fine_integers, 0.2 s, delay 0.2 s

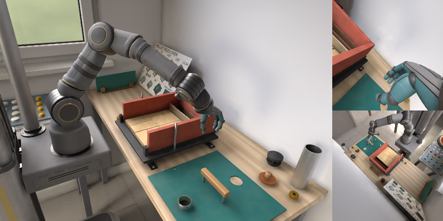R 488 -251 166, 3 0 -100, 100 -1 3, 36, tips 13 15 105, 18 64 106, 3 64 105. Base. Camera 7 -748 601, 45 75 -48, 87 -50 4
48800,-25146,16580,22231,21994,335,3597,1274,1522,10454,1764,6392,10586,313,6367,10543,0,0,0

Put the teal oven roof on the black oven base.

43801,-35021,14628,22242,22040,123,3655,1291,1460,10454,1761,6399,10583,316,6375,10539,-4,-6,-1
